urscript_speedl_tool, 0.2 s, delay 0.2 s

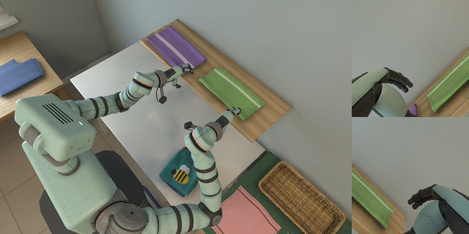R 196 766 449, 39 83 41, 64 -56 52, 62, tips 12 2 104, 18 77 105, 4 77 105. L 40 766 636, 48 82 30, -64 57 -52, 62, tips 13 -2 104, 17 -77 106, 3 -76 105. Base. Camera 1276, 0 86 51, 100 0 0

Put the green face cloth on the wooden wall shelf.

halt
